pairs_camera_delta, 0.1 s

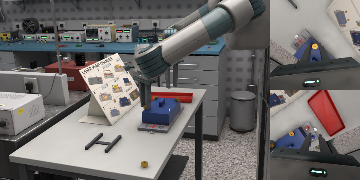R 193 -25 1780, 6 95 30, 85 -20 48, 33. L 51 72 1595, 6 95 30, -52 -22 82, 33. Base. Camera 633, -5 -95 -29

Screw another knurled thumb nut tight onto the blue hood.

R: position x=+0 y=+0 z=+0 | L: position x=+1 y=+1 z=+0 rotation rx=+0.0 ry=+5.7 rz=+2.1 grip=-17 | base forward=+0 left=+0 turn_left=+0.0
